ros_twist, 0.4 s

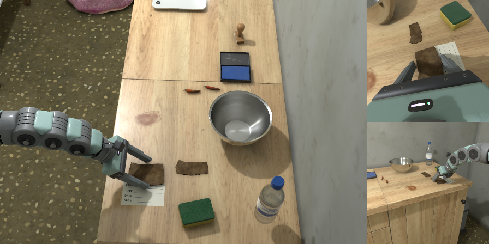R 112 -530 21, 12 -66 -74, -98 -17 0, 80. Base. Camera -468 -766 1187, 56 11 -82, 21 -98 1

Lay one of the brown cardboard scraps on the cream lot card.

twist: {linear: {x: 0.000, y: 0.000, z: -0.004}, angular: {x: 0.00, y: 0.00, z: 0.00}}
gripper: {position: 0.092}
cmd_vel: {linear: {x: 0.000, y: 0.000}, angular: {z: 0.000}}
